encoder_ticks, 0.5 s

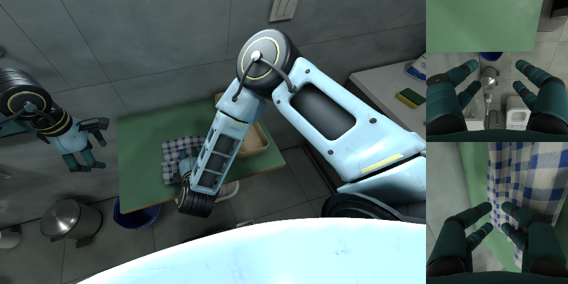R joints 95 -8 -138 117 -147 89 149, 398 -15 910, 80 -4 -60, -60 3 -80, 13, tips 18 -14 131, 19 14 131, -19 14 131, -19 -14 131. L joints 98 62 -102 119 -89 84 -124, 417 230 1022, 0 0 -100, -100 0 0, 52, tips 19 34 131, 19 -34 131, -19 -34 131, -19 34 131. Torso joints 773. Base. Camera 119 -17 1457, 50 -14 -86, -27 -96 0
3128,1963,482,3383,381,3060,3747,13,18,-14,131,19,14,131,-19,14,131,-19,-14,131,3165,2754,883,3402,1030,2998,642,52,19,34,131,19,-34,131,-19,-34,131,-19,34,131,773,0,0,2048

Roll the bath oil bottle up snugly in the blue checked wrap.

3064,1955,507,3422,366,3162,3755,13,18,-14,131,19,14,131,-19,15,131,-19,-15,131,3166,2753,884,3400,1031,2999,641,52,19,34,131,19,-34,131,-19,-34,131,-19,34,131,772,0,0,2048
